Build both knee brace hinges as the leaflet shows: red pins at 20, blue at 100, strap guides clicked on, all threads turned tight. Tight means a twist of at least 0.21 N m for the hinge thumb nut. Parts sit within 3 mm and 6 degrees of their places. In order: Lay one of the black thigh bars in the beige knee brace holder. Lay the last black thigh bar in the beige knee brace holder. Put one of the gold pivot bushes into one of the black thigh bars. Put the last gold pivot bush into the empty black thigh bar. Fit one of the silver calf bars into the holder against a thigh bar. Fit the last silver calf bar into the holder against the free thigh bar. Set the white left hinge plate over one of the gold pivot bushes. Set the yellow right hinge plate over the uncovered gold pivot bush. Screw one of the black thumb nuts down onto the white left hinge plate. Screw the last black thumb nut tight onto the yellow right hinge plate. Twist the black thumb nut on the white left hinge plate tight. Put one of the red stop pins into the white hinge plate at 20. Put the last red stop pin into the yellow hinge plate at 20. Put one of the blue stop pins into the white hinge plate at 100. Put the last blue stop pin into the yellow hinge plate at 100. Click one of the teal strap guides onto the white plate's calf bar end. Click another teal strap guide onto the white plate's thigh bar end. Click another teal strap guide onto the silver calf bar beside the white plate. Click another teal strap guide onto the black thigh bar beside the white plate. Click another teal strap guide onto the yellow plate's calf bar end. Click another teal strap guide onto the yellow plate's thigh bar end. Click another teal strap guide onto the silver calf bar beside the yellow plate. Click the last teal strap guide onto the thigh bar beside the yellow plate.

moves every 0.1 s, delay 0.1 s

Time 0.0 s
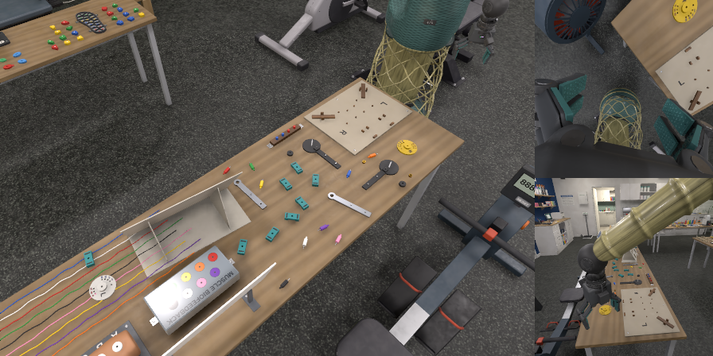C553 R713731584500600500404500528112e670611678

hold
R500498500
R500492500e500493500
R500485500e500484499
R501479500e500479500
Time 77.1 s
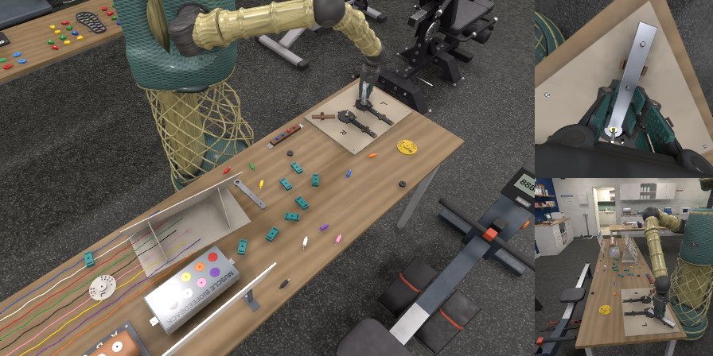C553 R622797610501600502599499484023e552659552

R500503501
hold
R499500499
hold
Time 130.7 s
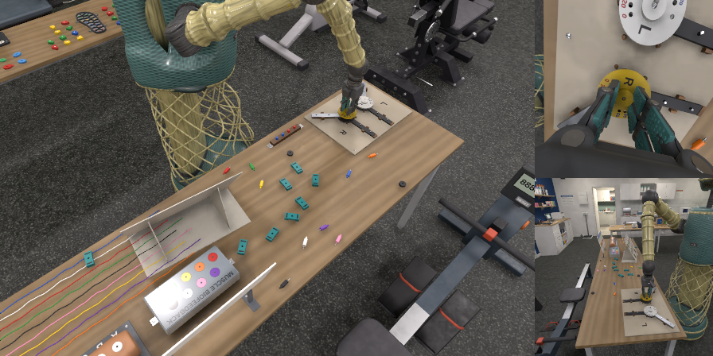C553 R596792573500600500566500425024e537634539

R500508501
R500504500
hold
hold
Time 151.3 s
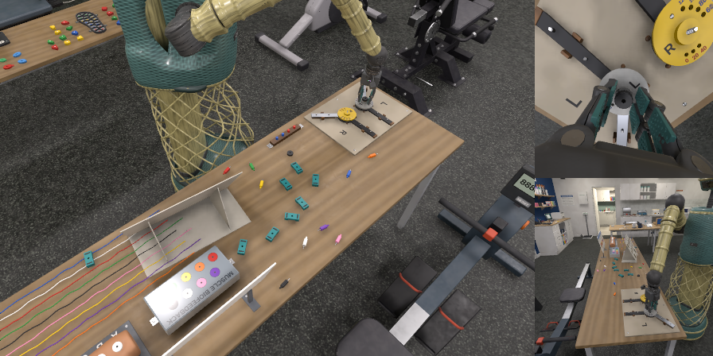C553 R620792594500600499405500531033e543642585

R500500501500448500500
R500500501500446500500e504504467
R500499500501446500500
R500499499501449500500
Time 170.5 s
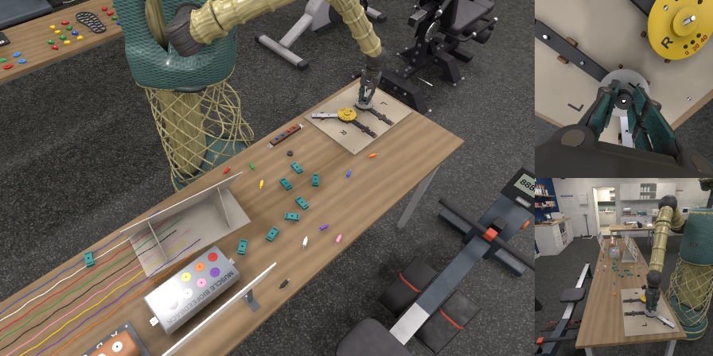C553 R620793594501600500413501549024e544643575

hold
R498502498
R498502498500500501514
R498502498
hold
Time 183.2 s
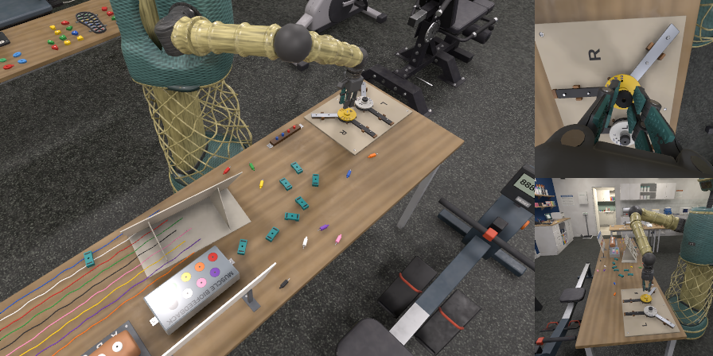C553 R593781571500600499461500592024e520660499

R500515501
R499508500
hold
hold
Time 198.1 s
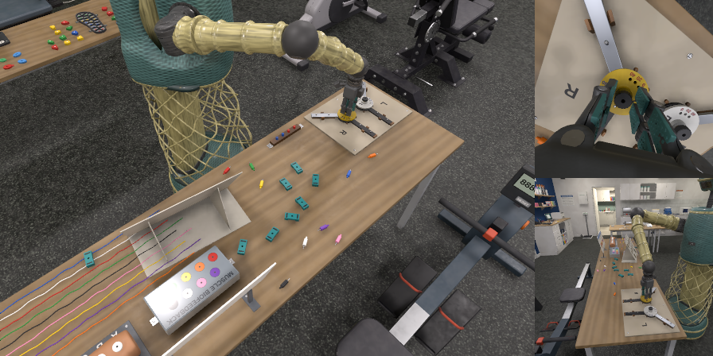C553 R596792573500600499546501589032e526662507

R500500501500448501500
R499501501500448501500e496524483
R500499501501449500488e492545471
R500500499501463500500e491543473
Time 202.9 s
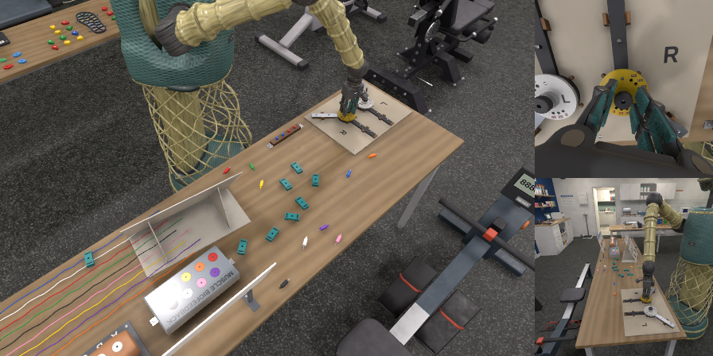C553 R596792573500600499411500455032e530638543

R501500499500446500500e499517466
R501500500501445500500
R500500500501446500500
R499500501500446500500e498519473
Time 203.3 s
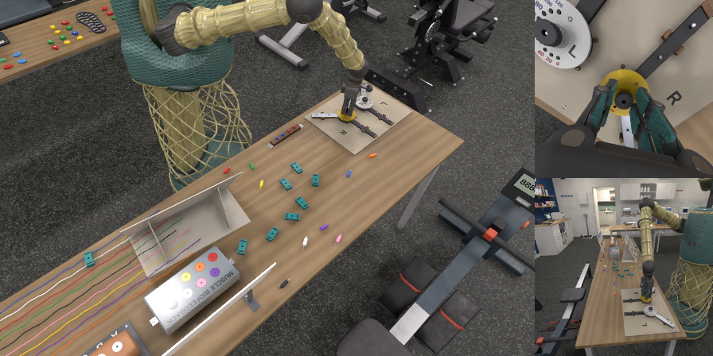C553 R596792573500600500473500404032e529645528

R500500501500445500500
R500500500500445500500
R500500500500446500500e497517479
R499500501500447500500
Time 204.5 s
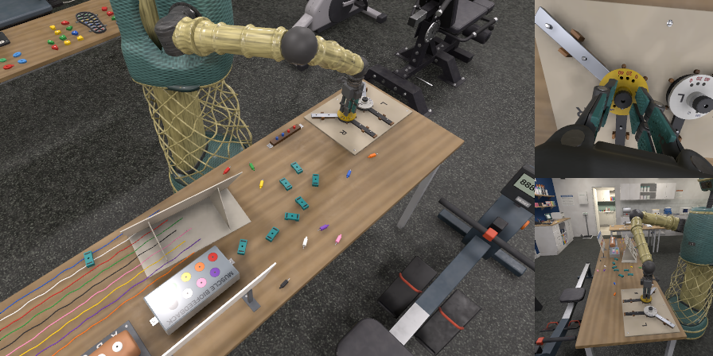C553 R596792573500600499583500556032e525666504

R500501500500448501500e498512492
R500500501500449500500
R500500500500450500500e498513492
R500499500500450500500e497518489
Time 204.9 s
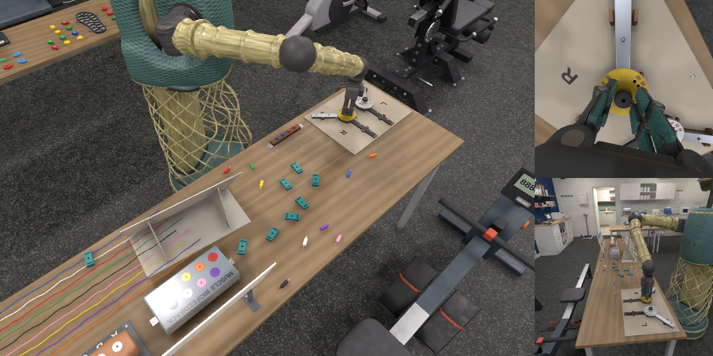C553 R596793573500600500519500598032e525671501

R500500500500450500500e497514491
R500500500500453500488e497516491
R500500501500470500500
R500500500500492500500
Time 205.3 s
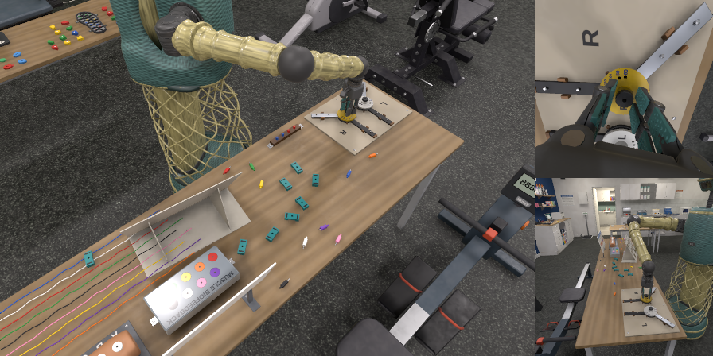C553 R596792573500600500447500585031e523678497

R500500500500519500500
R499500500500540500500
R499500500500548500500
R500500500500550500500e502490506
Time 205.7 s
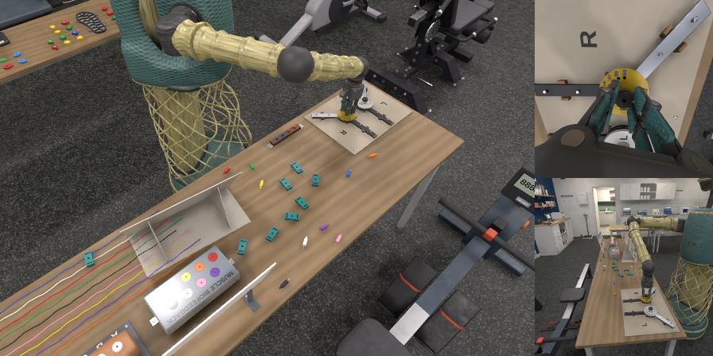C553 R596792573500600500466500594024e523676497

R500500500500550500500
R500500500500551500500e502492506
R500500501500552500500e502492506
R500500501500553500500e502492506
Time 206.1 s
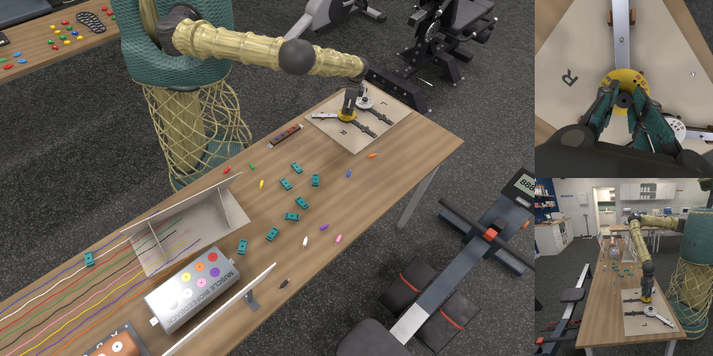C553 R596792573500600500541500591024e524672500

R500500500500552500500
R500500500500552500500e502489508
R500500500499552500500e502490508
R500500501499552500500
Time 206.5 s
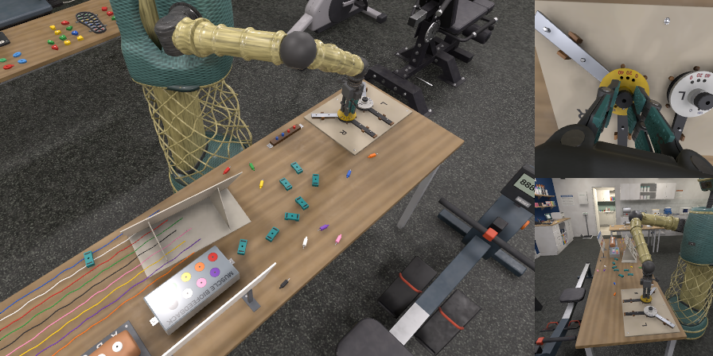C553 R596792573500600500594500534024e525667503

R500500500500552500500e503488511
R500500500500552500500
R500500500500553500500e502486512
R500500500500553500500
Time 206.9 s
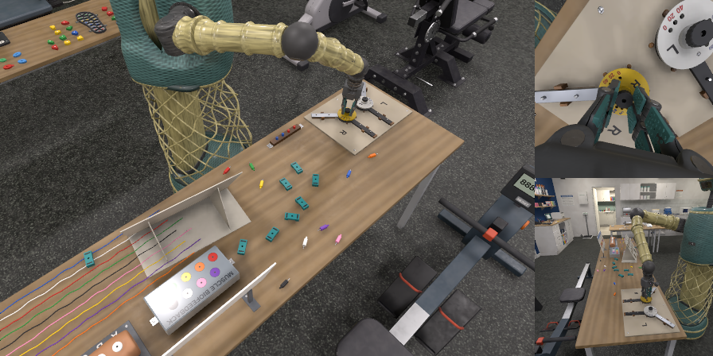C553 R596792573500600500591500458024e526662508

R500500500500552500500e503487514
R500500500500553500500
R500501500500554500500e503485518
R500501501500554500500
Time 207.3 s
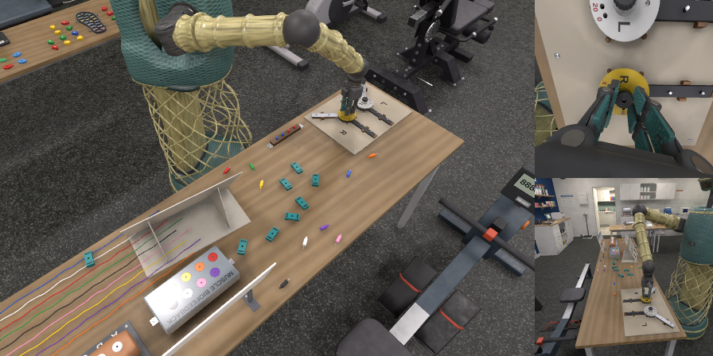C553 R596792573500600500532500405024e527655514

R499501501500555501500e503484522
R499501500500555501500e503484524
R499501500499555500500e503484526
R499501500499554500500
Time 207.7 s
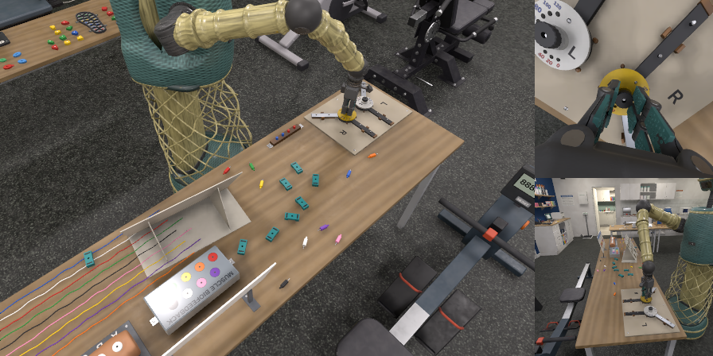C553 R596792573500600500451500413024e529648524

R499501500500554500500
R500501500500555500500e502486532
R500501500499555501500
R500501500499554500500e502488534
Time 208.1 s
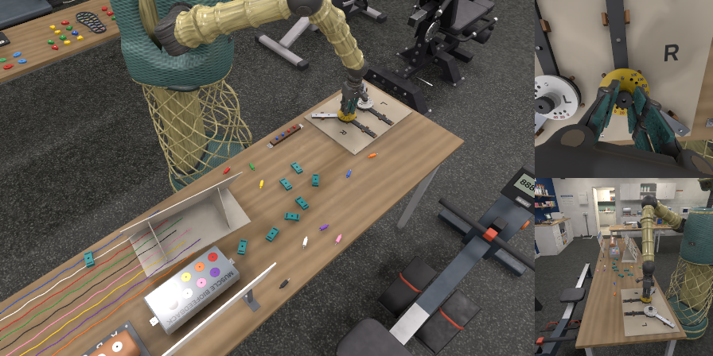C553 R596792573500600500403500477024e530641536

R500501500499551500500
R500501500500532500500
hold
hold
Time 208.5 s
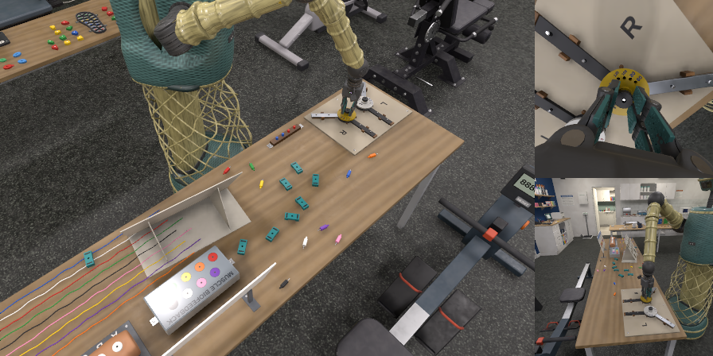C553 R596792573500600500410500544024e530637548

R499501500500501500510
R499501500499498500509
R500501500500477500500
R500501500500455500500e500511471
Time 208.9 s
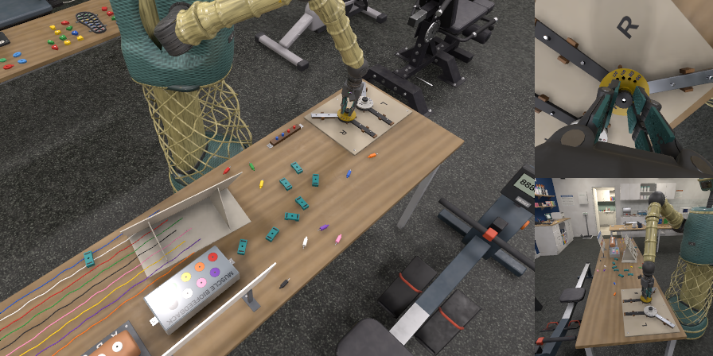C553 R596792573500600500411500545024e530636549

R500501499500446500500
R500500500500445500500e499515465
R500499501500445500500
R500499500500445500500e498516468
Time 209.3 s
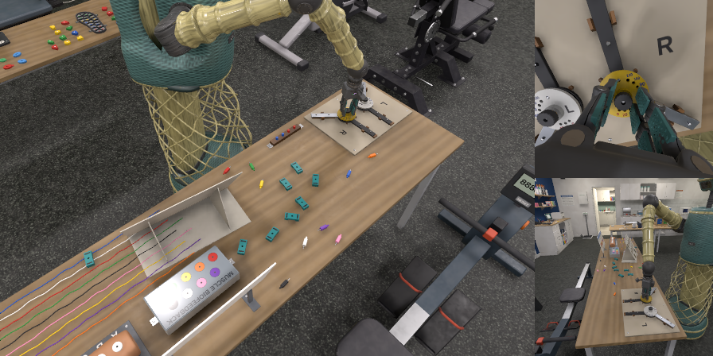C553 R596793573500600500404500473033e530642536

R500500500500446500500
R500500500500446500500e497518471
R500500501500445500500
R500500500501445500500e497519475
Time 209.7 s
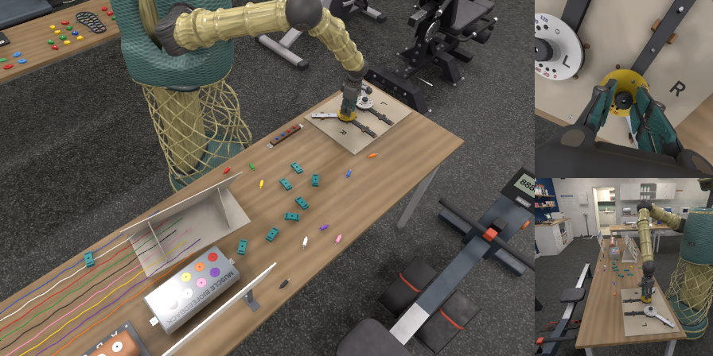C553 R596793573500600499455499411033e529649523

R501499500500446500500e497519477
R500500500500446500500
R500500501500446500500e498517483
R500500501500447500500
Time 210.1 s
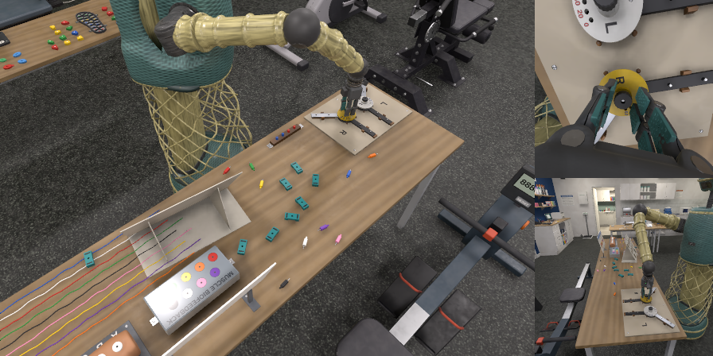C553 R596793573500600500536500407033e527657513

R500500500500448500500e498516486
R500500500500448500500
R500500500500448500500e497512488
R500499500500448500500
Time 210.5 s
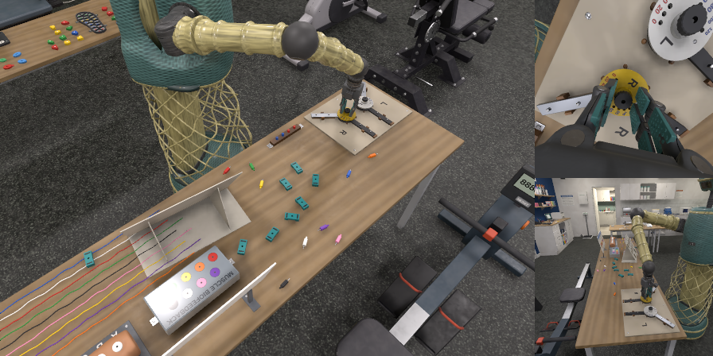C553 R596793573500600500592500461033e526663507

R499500501500448500500e498513490
R500500501500448500500
R500501500500448500500e498512492
R500500500500448500500
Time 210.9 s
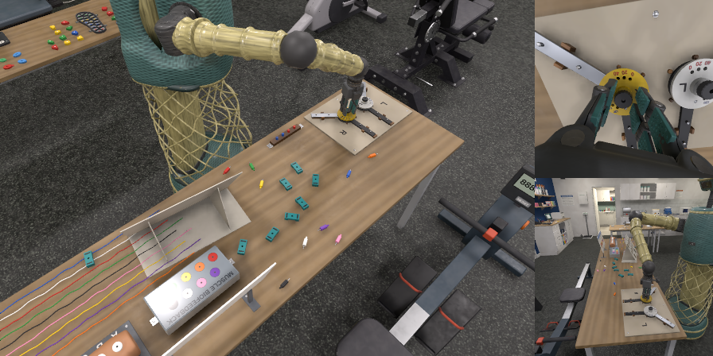C553 R596793573500600500592500538033e525668503

R500499500500449500500e498510493
R500499501500450500500e497517489
R500501500500450500500e497519489
R500500499500450500500
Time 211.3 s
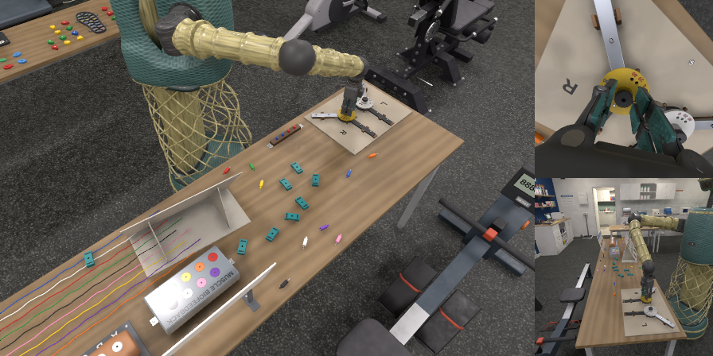C553 R596793573500600500539500592033e524674499

R500500500500450500500e498508495
R500499501500450500500
R500500500500453500486e499506497
R500500500500469500500
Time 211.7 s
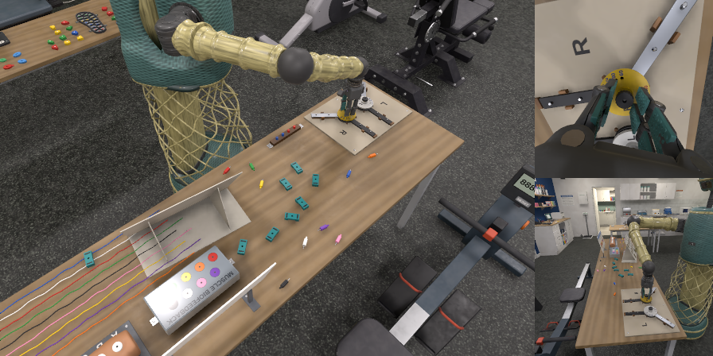C553 R596793573500600500464500593033e523678497

R499501501500489500500
R500500501500516500500e501491504
R500500501500538500500
R500500500500548500493e502490506
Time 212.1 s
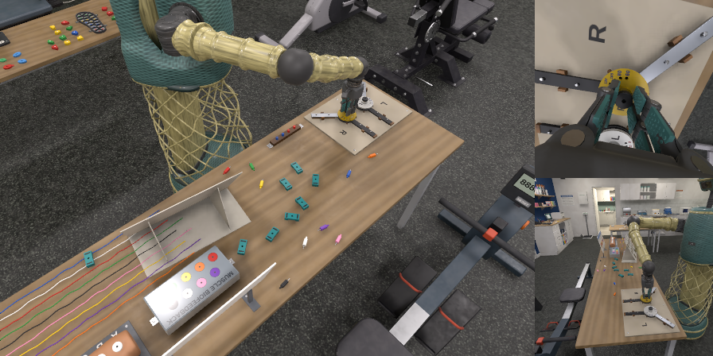C553 R596793573500600500449500586024e523677497

R500500500500550500504
R500500500500550500500e502493505
R500500500500551500500
R500500500500552500500e502492506
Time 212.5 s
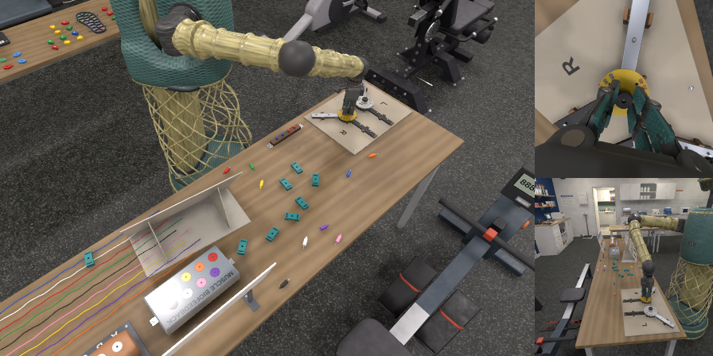C553 R596793573500600500520500598024e524673499

R500500500500552500500
R499500500500553500500e502491507
R500500500500552500500
R500501500500552500500e502490508
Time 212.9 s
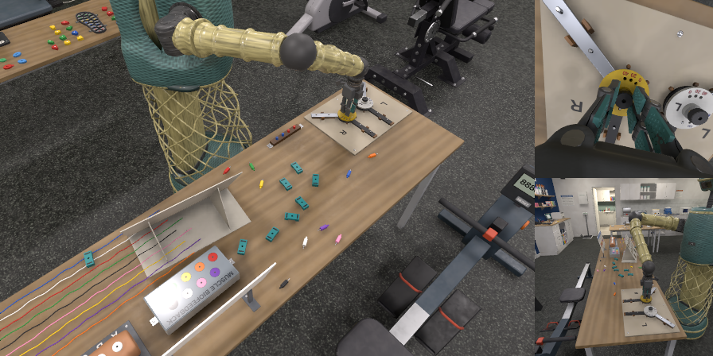C553 R596793573500600500584500554024e525669502

R500501500500552500500
R500501500500552500500e502489509
R500501500500552500500
R499501500500553500500e503488512
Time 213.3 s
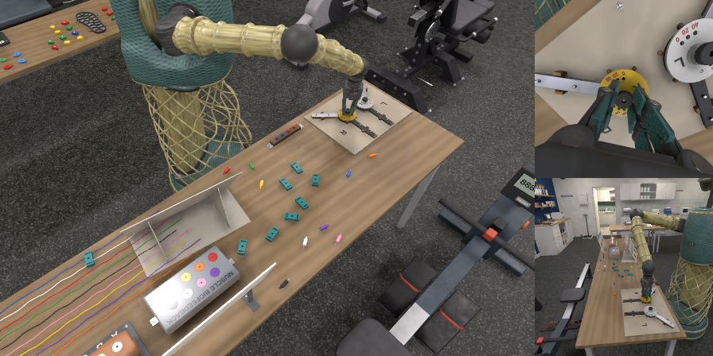C553 R596793573500600500598500478024e526664506

R499501500500553500500
R499501500500553501500e503487515
R499501500500554501500e503487516
R499501500500556500500e503485518
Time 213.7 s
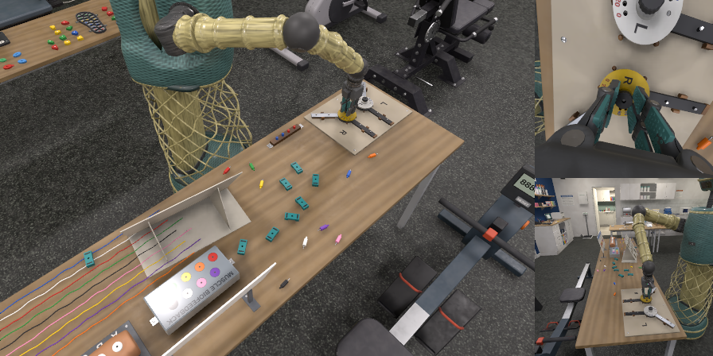C553 R596793573500600500554500416024e527657512

R499501500499557500500
R499501500500556501500e503483523
R499501499500557501500e503484524
R499501499499557501500e503483527
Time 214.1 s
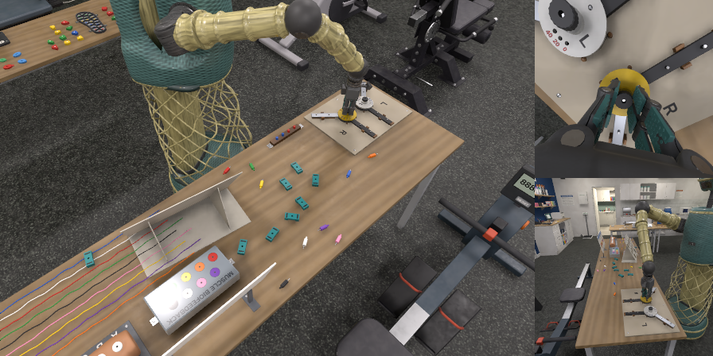C553 R596793574500600500475500403025e529650521

R500501498499558501490
R499501499500557500500e502483531
R498502499499557500500
R499502499499557501500e502487534
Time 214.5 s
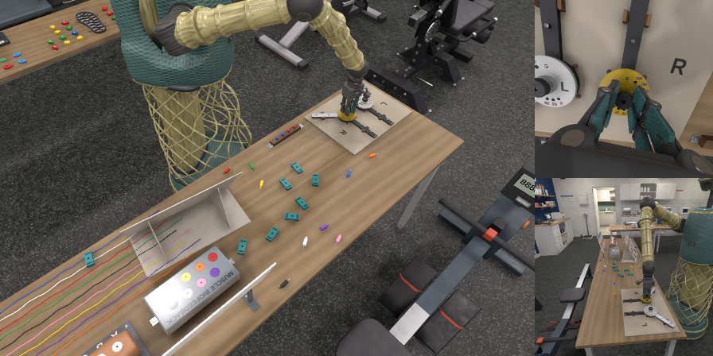C553 R596793574500600501411501454025e530643533

R499502500500557501500
R498502499500555500500e501490533
R498501499499535500500
R499501499499514501504
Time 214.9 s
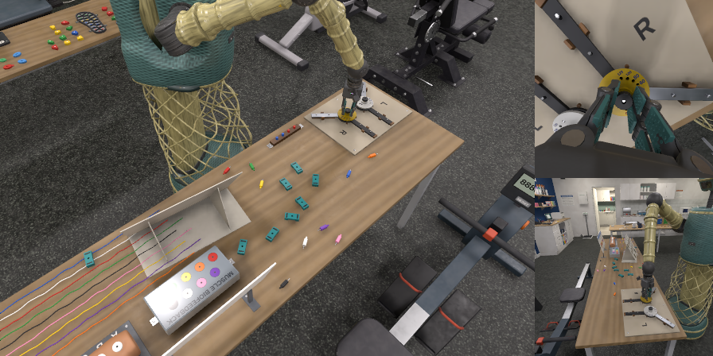C553 R596793574501600500406501534024e530637547

R499502499
hold
hold
hold
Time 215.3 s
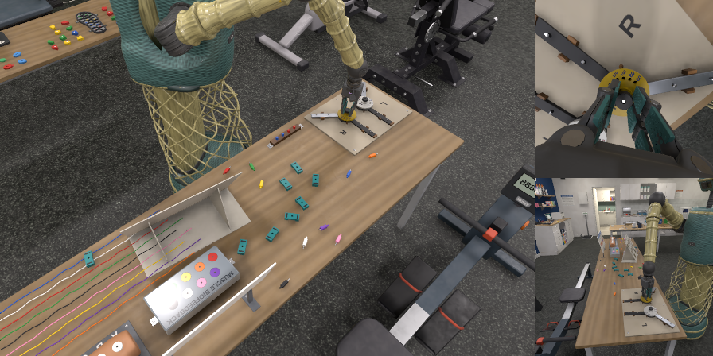C553 R596793574501600500411501545024e531637550

hold
R499502499500500501514
hold
hold
hold
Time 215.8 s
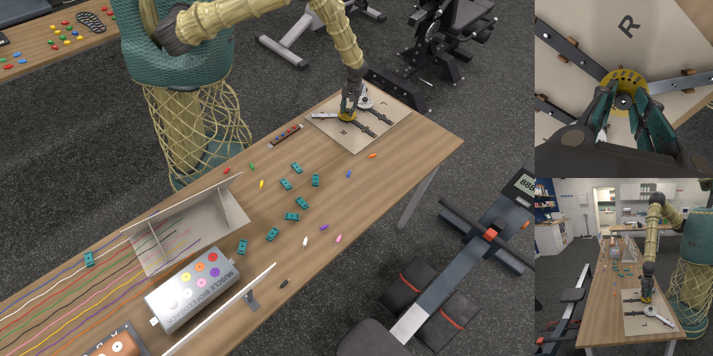C553 R596793573501600500411501545038e531637550

hold
hold
hold
hold
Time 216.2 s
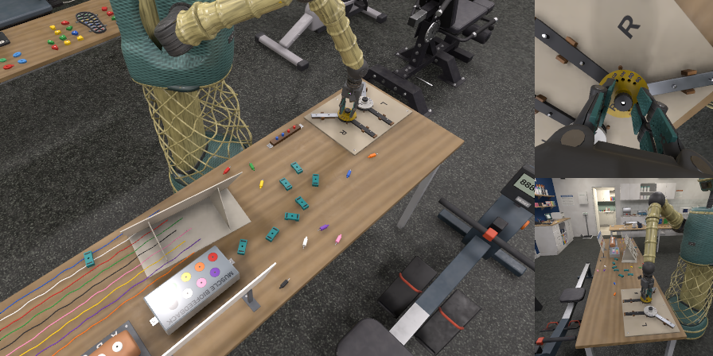C553 R596794573500600500411500545038e531637550

R500499500500500500483
hold
hold
hold
hold
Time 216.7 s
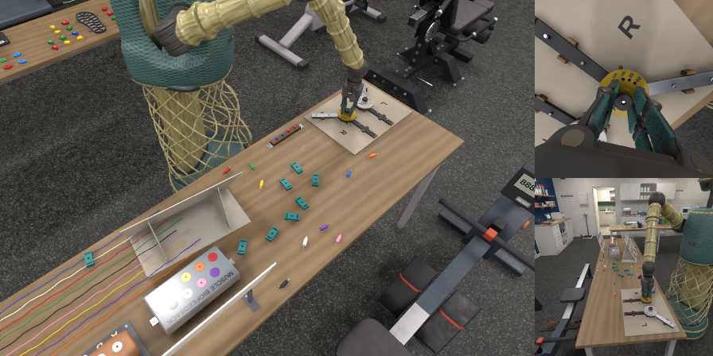C553 R596793573500600500411501545025e531637550

R500501500500500501495
hold
hold
R499501500501523501500
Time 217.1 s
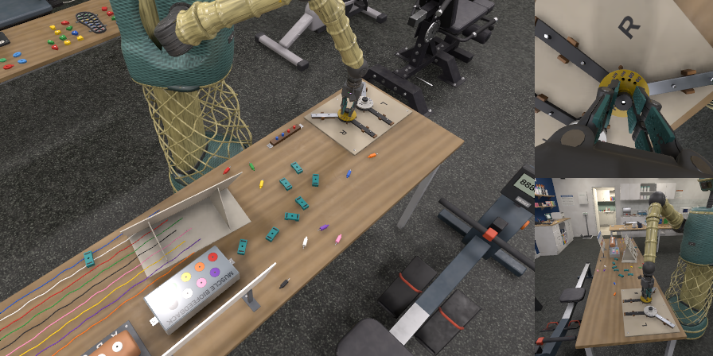C553 R596793573501600499411501545025e531637550

R499502500501543500500e501496523
R499502500500533500500
hold
hold
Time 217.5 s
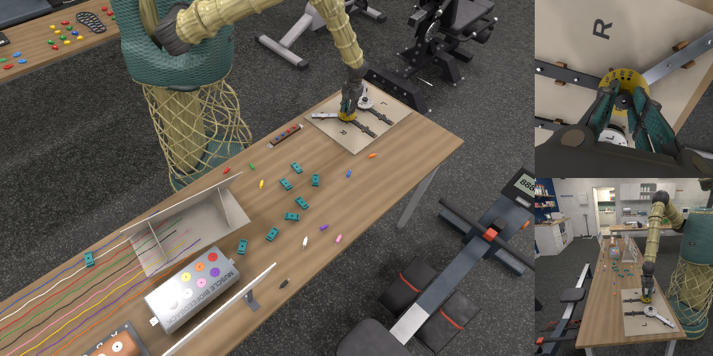C553 R596793574501600500435500576024e531635556

hold
R499502499500502501510
R499502499500499501509
R499502499500480500500
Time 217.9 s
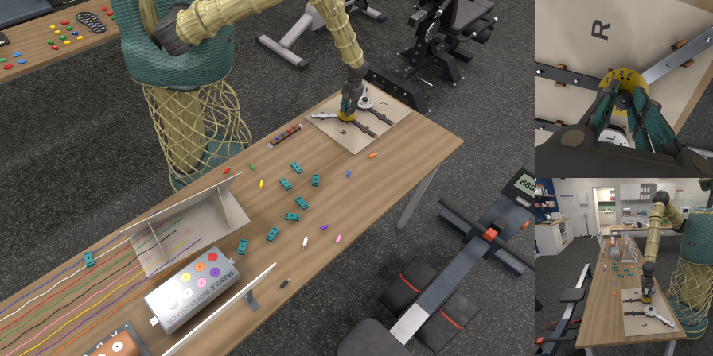C553 R596793574500600500436500577029e531635557

R500501500500458500500e500506474
R500499500500448500500
R500499499500446500500e499510465
R500500500500446500500
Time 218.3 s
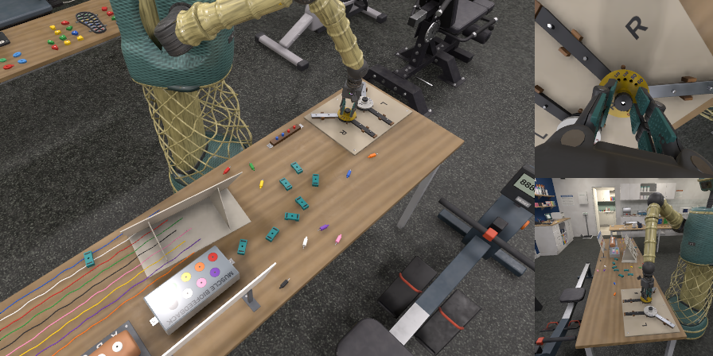C553 R596793573500600500403500525033e531638548

R500500500500446500500e499514466
R500499500500446500500
R500500500500446500500e498517467
R500500500500446500500
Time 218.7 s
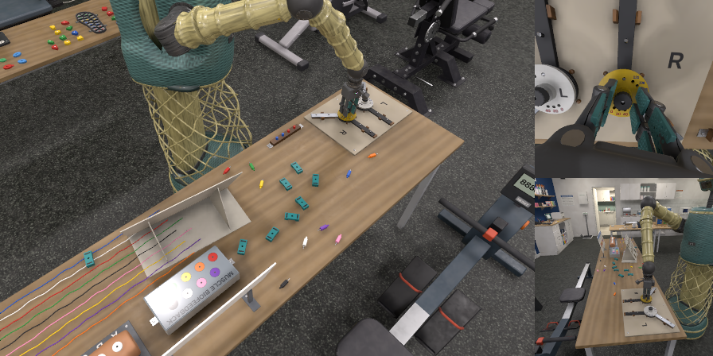C553 R596793573500600499416500445033e530643533

R500500500500446500500
R500500501500445500500e498520473
R500500501500446501500
R500500499500446501500
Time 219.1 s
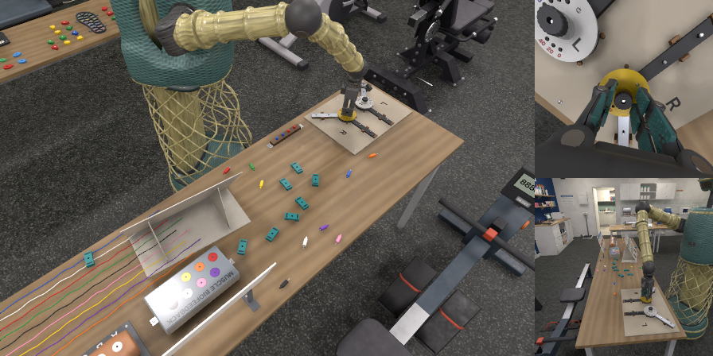C553 R596793573500600499484499401033e529651521

R500500500501446500500e497517479
R500500501501447500500
R500500500500448500500e497516484
R500500500500448500500
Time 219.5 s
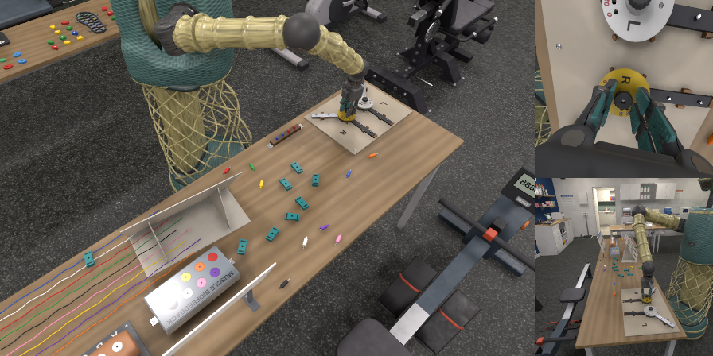C553 R596793573500600500561500421033e527658512

R499500501500448500500e497515486
R500499501500448500500
R500500500500448500500e498513489
R500500500500449500500
